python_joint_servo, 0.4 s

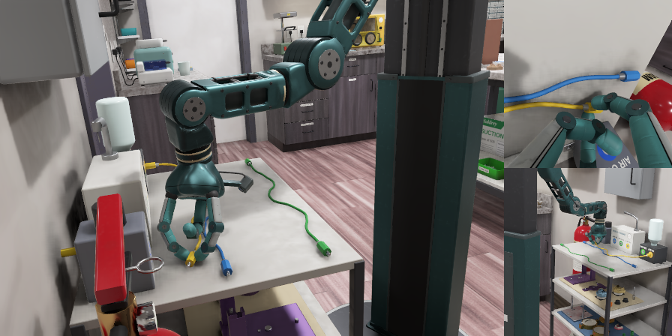R joints 11 33 58 -8 -97 -50, 591 -54 10, 39 31 -87, 67 54 50, 22, tips 0 29 106, 12 7 149, -12 7 148. Torso joints 752. Base. Camera 897 447 350, -63 -70 -33, -73 68 -7
arm.servo_j([0.186, 0.573, 1.005, -0.134, -1.690, -0.873])
arm.gripper.move(0.022)
arm.move_thumb(0.000, 0.029, 0.106)
arm.move_index(0.012, 0.007, 0.149)
arm.move_middle(-0.012, 0.007, 0.148)
torso.move(0.752)
base.move(0.000, 0.000, 0.000)

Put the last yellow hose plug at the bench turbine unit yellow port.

arm.servo_j([0.192, 0.547, 1.085, -0.127, -1.739, -0.876])
arm.gripper.move(0.007)
arm.move_thumb(0.000, 0.029, 0.104)
arm.move_index(-0.002, -0.002, 0.139)
arm.move_middle(0.002, -0.001, 0.139)
